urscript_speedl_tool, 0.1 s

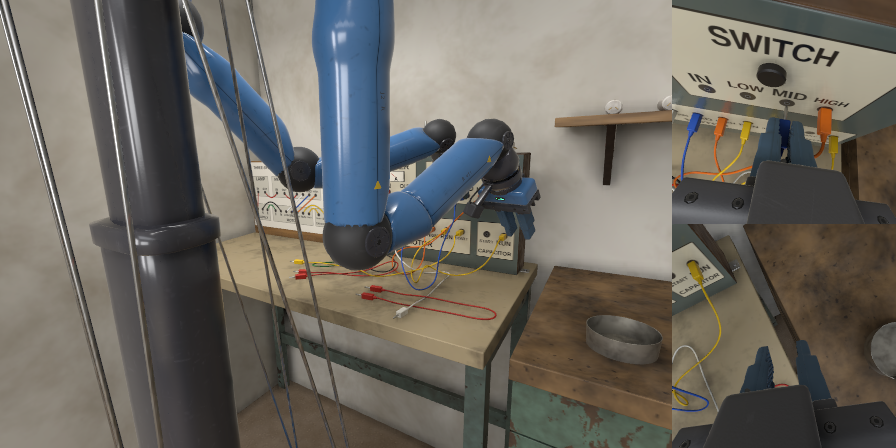R 372 195 749, 45 83 34, 60 0 -80, 27. L 328 148 988, 44 67 60, 80 0 -59, 12. Base. Camera 373, -1 22 98, 100 5 0

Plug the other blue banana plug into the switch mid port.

speedl(in_tool([0.000, 0.000, 0.000, 0.00, 0.00, 0.00]), a=5) # right
rq_move(183) # right
speedl(in_tool([0.034, 0.002, 0.035, 0.00, 0.00, 0.00]), a=5) # left
rq_move(255) # left
set_base([0.000, 0.000, 0.00])
